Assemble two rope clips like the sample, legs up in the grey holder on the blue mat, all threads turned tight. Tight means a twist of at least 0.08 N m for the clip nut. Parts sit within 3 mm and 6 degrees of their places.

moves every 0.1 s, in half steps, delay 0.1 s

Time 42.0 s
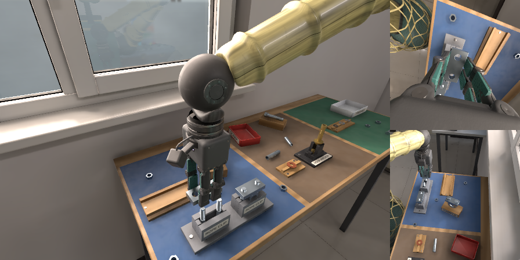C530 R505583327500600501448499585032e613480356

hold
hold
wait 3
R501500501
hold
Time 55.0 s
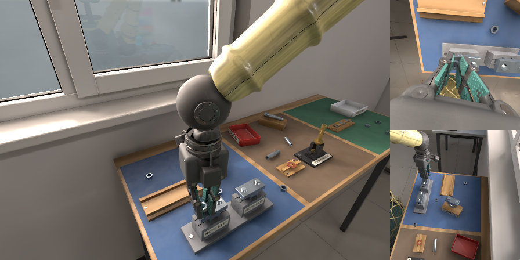C530 R504590325500600500598500522015e598457328

R500502500501598499500e459464417
R500500500501554499500
hold
hold
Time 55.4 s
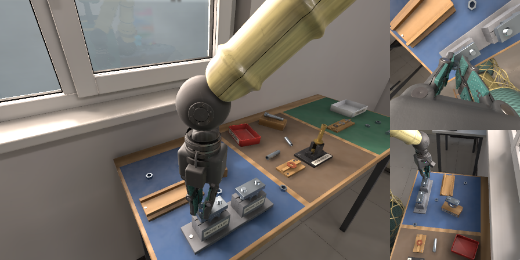C530 R504590325500600500594500466015e590449312

hold
R499502499501450501513
R500502500500402500500e538536583
R501500501500382500500
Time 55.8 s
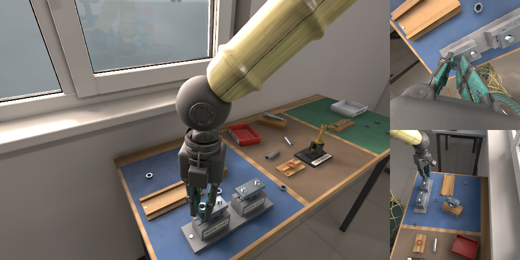C530 R504590324500600500599500490025e591450315

R501500501499380501500e544556597
R498500496499380501500
R499500499500382500500e535564589
R500500500500382500500
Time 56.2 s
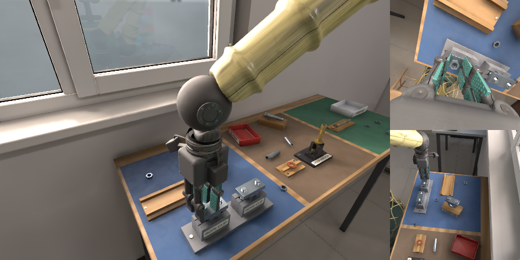C530 R504590325500600500571500570028e601461335

R500502500499380501500e528568574
R500502497499382501500e523568567
R500500500500386500500e518566560
R500500500500388500500
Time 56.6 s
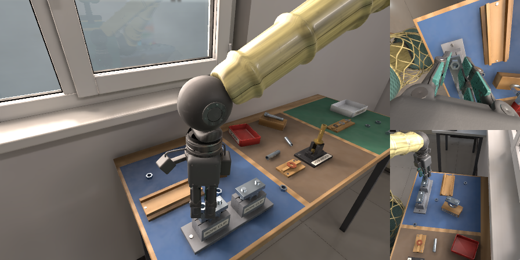C530 R504590325500600500491500600028e607476351

R499500499500388500500e514560547
R499500499500388500500
R500500500500390500500e509558541
R500500500499390501500
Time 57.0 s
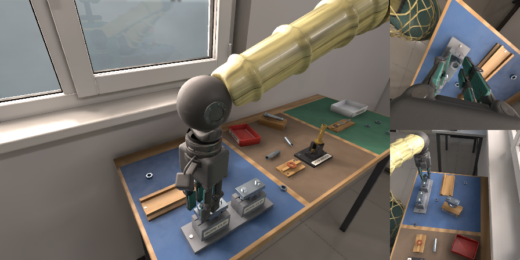C530 R504590325500600501420500560028e610488361

R501502499497392500500e507554534
R501502499500392500500e503552530
R499500499500392500500
R499500499500392500500e503548524
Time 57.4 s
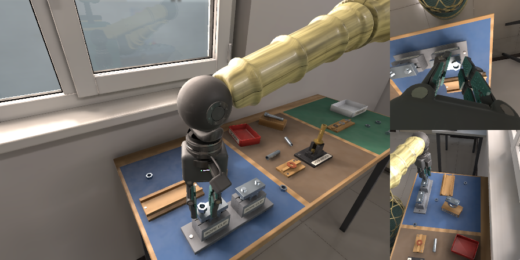C530 R504590325500600500401500484028e611500369

R499500499499392501500
R500500500499392501500e502548521
R500498500500392500500
R499500499500390500500e498542517
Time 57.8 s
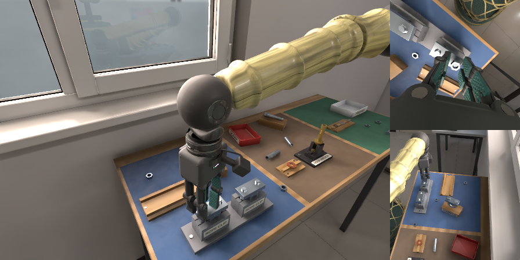C530 R504590325500600500443500418028e612510373

R499502499500392500500e498546517
R500502500500392500481
R500500500500448500500e499520507
R501498499500534500500
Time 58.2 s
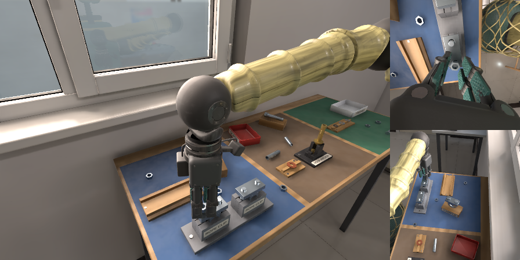C530 R504590325500600500515500401020e612519377

R500500500500590500500e502468489
R500500500500608500500e499464486
R499500499500610500500
R499500499500608500500e498458482
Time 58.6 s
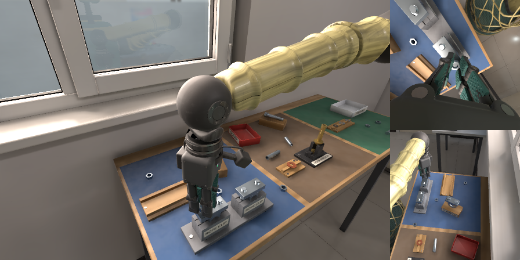C530 R504590325500600500454500411015e612514375

R500500497501608499500
R500500500501608499500e499456480
R500500500500610500500
R500500500500608500500e500454476
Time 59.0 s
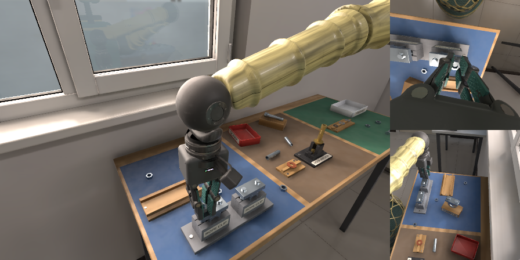C530 R504590325500600500404500472015e611504371

R501500499500608500500e497454473
R500500500501608499500e494452471
R500500500501608499500
R500500500501610499500e491446465
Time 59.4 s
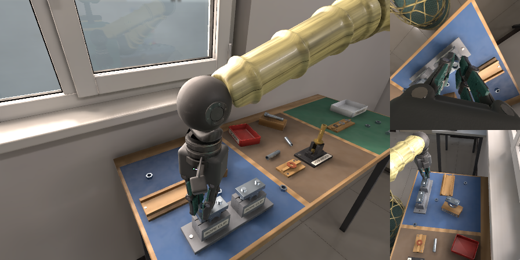C530 R504590325500600500413500550015e611494365

R501500499500612500500
R500500500500614500500e488442457
R500500500501614499500e485442451
R499500499501614499500
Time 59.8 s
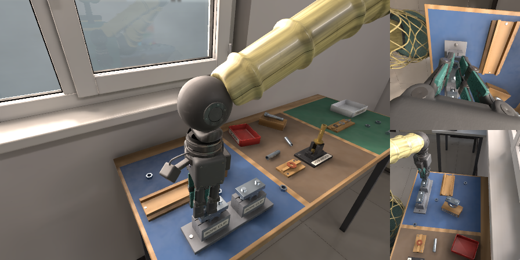C530 R504590325500600500479500598015e608482356

R501500499501616499500e479436440
R501500499501618499500
R500500500500620500500e472436426
R500500500500620500500e471440422
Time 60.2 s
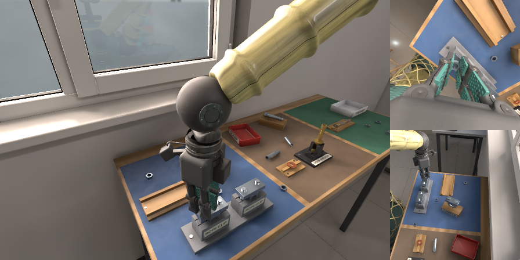C530 R504590324500600500561500579015e603468343

R500500500500620500500e465442417
R500500500501618499500e460444410
R500500500501618499500
R500500500501604499500e461460416
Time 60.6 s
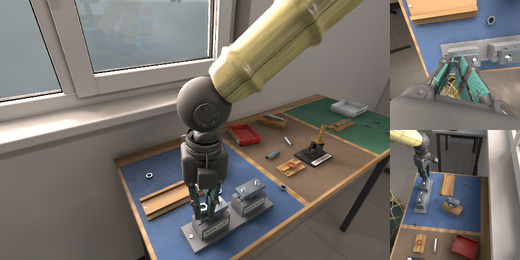C530 R504590324500600500600500503015e596455325

R500500500500560500500
hold
R501500501500502500500
hold
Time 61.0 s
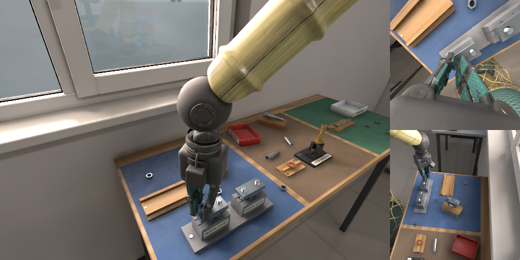C530 R504590325500600500594500466015e591450314

hold
hold
R500500500500450500513
R500500497500400500500e538538583
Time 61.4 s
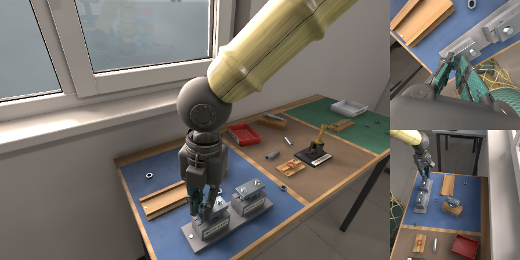C530 R504590324500600500595500469015e591450314

R500500500497382500500
R501500501497382500500e543558596
R499500499500380500500e538562589
R499500499501380501500
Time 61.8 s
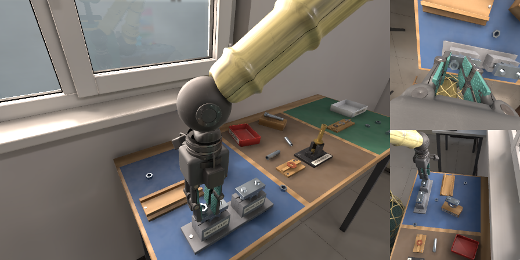C530 R504590324500600500585500553028e599460332

R499500501499380501500e529566578
R500500500499382501500e528568574
R500500500499384501500
R500500500500386500500e518564557
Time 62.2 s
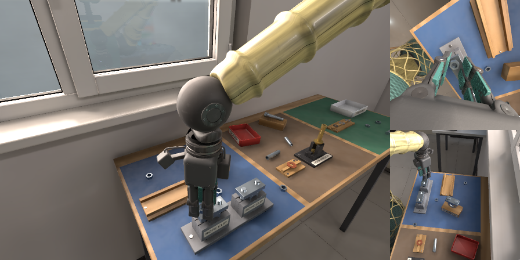C530 R504590325500600500512500599028e606474349

R499500499500386500500
R499502499500388500500e511562548
R499500499499388501500
R501500499499390501500e509558538
